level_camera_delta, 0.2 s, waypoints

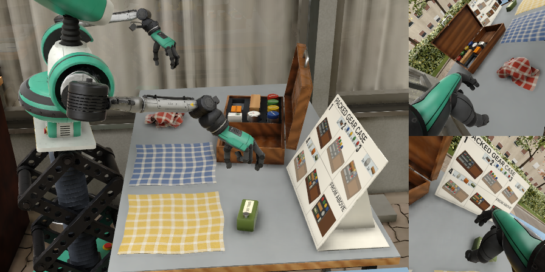R 92 761 1277, 6 100 0, 98 -6 -19, 68, tips 15 5 124, 24 89 125, 7 89 125, -10 40 66, -22 39 60. L -187 703 2028, 0 100 -1, -85 0 52, 70, tips 15 -4 124, 24 -89 126, 7 -89 125, -10 -40 66, -22 -39 59. Base. Camera 1702, -1 46 89, 100 3 0

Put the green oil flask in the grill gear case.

R502505448499501500500t500500500i500499500m500500500r500500499l500501500 L500500500500500500501t500500500i500500500m500500500r500500500l500500500 B500500500
